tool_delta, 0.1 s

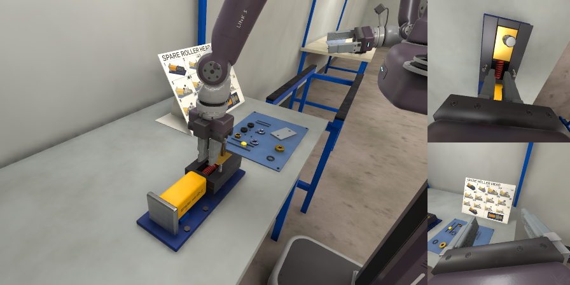R 433 130 902, -92 21 32, 26 -25 93, 94. L 6 348 470, -1 100 0, 83 1 -56, 20. Base. Camera 448, 3 54 84, 100 -6 0

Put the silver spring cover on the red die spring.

R500500500500500500500 L501499490500500500500 B500500500
